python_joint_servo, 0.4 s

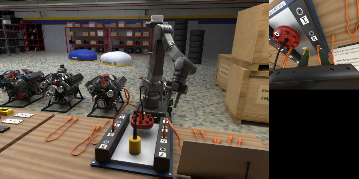R joints -36 24 93 -28 57 67, 530 167 222, 36 -21 -91, 31 94 -10, 32. Torso joints 408. Base. Camera 1448 170 577, -93 -21 -29, -22 98 1
arm.servo_j([-0.633, 0.415, 1.615, -0.480, 0.989, 1.173])
arm.gripper.move(0.032)
torso.move(0.408)
base.move(0.000, 0.000, 0.000)

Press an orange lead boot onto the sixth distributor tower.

arm.servo_j([-0.461, 0.763, 1.090, -0.141, 1.390, 0.722])
